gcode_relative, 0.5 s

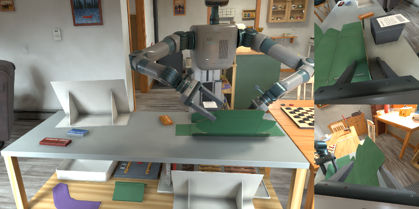R 774 -222 1009, 31 76 -57, 76 -56 -34, 100. L 541 -5 839, -15 -70 -70, -97 24 -2, 76. Base. Camera 1792 -594 1401, -94 10 -32, 12 99 -4

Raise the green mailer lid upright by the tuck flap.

T1 G91 G1 X-90.1 Y5.6 Z38.0 A-4.5 B-10.5 C17.3 S100.1
T2 G91 G1 X0.0 Y0.0 Z0.0 A0.0 B0.0 C0.0 S76.2
